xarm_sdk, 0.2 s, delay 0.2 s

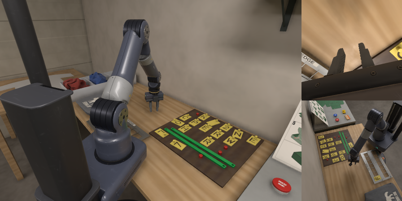R 519 34 80, -1 1 -100, 64 -77 -1, 32. Base. Camera -352 -372 625, 80 40 -45, 44 -90 -1
arm.set_servo_cartesian([518.8, 33.6, 79.8, -179.3, 0.2, 39.9])
arm.set_gripper_position(246)
base.move(0.0, 0.0, 0.0)

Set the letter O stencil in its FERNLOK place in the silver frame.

arm.set_servo_cartesian([536.0, -38.8, 77.7, -179.6, 0.3, 56.9])
base.move(-0.1, 0.1, 0.0)
